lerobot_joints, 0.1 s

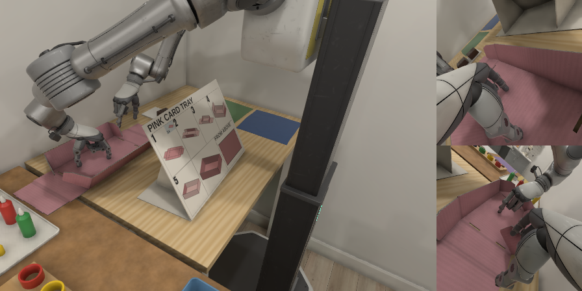R joints 82 10 -143 66 55 28 33, 599 71 67, 0 10 -99, -9 99 10, 57, tips 10 1 134, 16 101 135, 7 47 80, -11 43 72. L joints 41 44 -64 69 106 -65 -99, 550 282 18, 0 -1 -100, 39 92 -1, 54, tips 11 -2 134, 16 -98 135, 7 -47 79, -11 -44 70. Torso joints 941. Base. Camera -196 785 630, 40 -74 -54, -86 -51 7
{"right_j1.pos": 81.8, "right_j2.pos": 10.2, "right_j3.pos": -143.5, "right_j4.pos": 65.6, "right_j5.pos": 55.4, "right_j6.pos": 28.1, "right_j7.pos": 33.1, "right_grip.pos": 55, "right_thumb_x.pos": 10.4, "right_thumb_y.pos": 0.5, "right_thumb_z.pos": 133.5, "right_index_x.pos": 15.7, "right_index_y.pos": 101.2, "right_index_z.pos": 135.5, "right_middle_x.pos": 6.5, "right_middle_y.pos": 47.1, "right_middle_z.pos": 80.2, "right_ring_x.pos": -10.5, "right_ring_y.pos": 43.2, "right_ring_z.pos": 71.5, "left_j1.pos": 41.2, "left_j2.pos": 44.3, "left_j3.pos": -63.9, "left_j4.pos": 69.1, "left_j5.pos": 106.3, "left_j6.pos": -65.2, "left_j7.pos": -98.9, "left_grip.pos": 52, "left_thumb_x.pos": 10.7, "left_thumb_y.pos": -2.4, "left_thumb_z.pos": 133.6, "left_index_x.pos": 15.9, "left_index_y.pos": -98.3, "left_index_z.pos": 135.5, "left_middle_x.pos": 6.8, "left_middle_y.pos": -47.1, "left_middle_z.pos": 79.0, "left_ring_x.pos": -11.1, "left_ring_y.pos": -43.5, "left_ring_z.pos": 70.2, "t1.pos": 940.5, "forward.pos": 0.0, "left.pos": 0.0, "turn_left.pos": 0.0}

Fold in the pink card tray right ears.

{"right_j1.pos": 85.2, "right_j2.pos": 12.1, "right_j3.pos": -144.4, "right_j4.pos": 69.8, "right_j5.pos": 47.4, "right_j6.pos": 27.5, "right_j7.pos": 36.8, "right_grip.pos": 55, "right_thumb_x.pos": 10.0, "right_thumb_y.pos": 0.8, "right_thumb_z.pos": 133.2, "right_index_x.pos": 16.7, "right_index_y.pos": 102.1, "right_index_z.pos": 135.5, "right_middle_x.pos": 6.5, "right_middle_y.pos": 47.2, "right_middle_z.pos": 80.6, "right_ring_x.pos": -10.5, "right_ring_y.pos": 43.3, "right_ring_z.pos": 71.0, "left_j1.pos": 41.1, "left_j2.pos": 44.1, "left_j3.pos": -64.1, "left_j4.pos": 69.0, "left_j5.pos": 105.9, "left_j6.pos": -64.8, "left_j7.pos": -98.7, "left_grip.pos": 54, "left_thumb_x.pos": 10.6, "left_thumb_y.pos": -2.5, "left_thumb_z.pos": 134.4, "left_index_x.pos": 16.1, "left_index_y.pos": -100.5, "left_index_z.pos": 135.3, "left_middle_x.pos": 6.8, "left_middle_y.pos": -47.1, "left_middle_z.pos": 78.3, "left_ring_x.pos": -11.1, "left_ring_y.pos": -43.5, "left_ring_z.pos": 70.3, "t1.pos": 939.7, "forward.pos": 0.0, "left.pos": 0.1, "turn_left.pos": 0.0}
